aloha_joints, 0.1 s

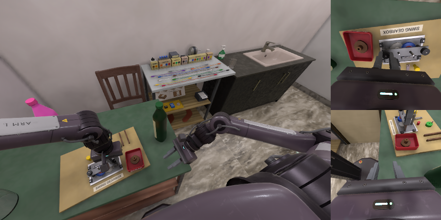R joints -2 70 -25 123 -52 12 29, 321 -132 92, 1 77 -64, 100 -1 0, 40. L joints 105 21 -129 105 -55 5 -15, 433 93 71, 0 0 -100, 11 99 0, 18. Torso joints 705. Base. Camera 128 -33 665, 62 -27 -73, -40 -92 0
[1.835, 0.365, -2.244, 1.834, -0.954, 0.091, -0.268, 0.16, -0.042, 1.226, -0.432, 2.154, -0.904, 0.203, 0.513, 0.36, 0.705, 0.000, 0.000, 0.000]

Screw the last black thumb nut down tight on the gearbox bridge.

[1.842, 0.363, -2.254, 1.842, -0.944, 0.093, -0.778, 0.08, -0.042, 1.226, -0.432, 2.155, -0.904, 0.202, 0.514, 0.36, 0.704, 0.000, 0.000, 0.000]
